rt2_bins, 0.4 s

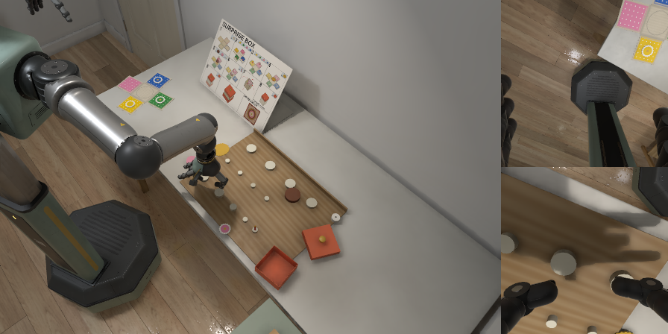R 203 -573 86, 0 1 -100, -4 100 1, 45, tips 0 -32 129, 23 101 131, 0 31 131, -23 103 129. L 448 182 396, 0 0 -100, 0 -100 0, 126, tips 0 76 145, 23 -74 147, 0 -74 147, -23 -74 147. Base. Camera -424 -1011 1252, 53 23 -82, 42 -91 1

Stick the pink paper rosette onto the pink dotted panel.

0 70 63 117 128 128 62 165 128 128 128 128 128 128 128 128 128 128 128 128 128 128 128 128 128 128 0 128 128 128 128 128 128 128 128 128 128 128 128 128 128 128
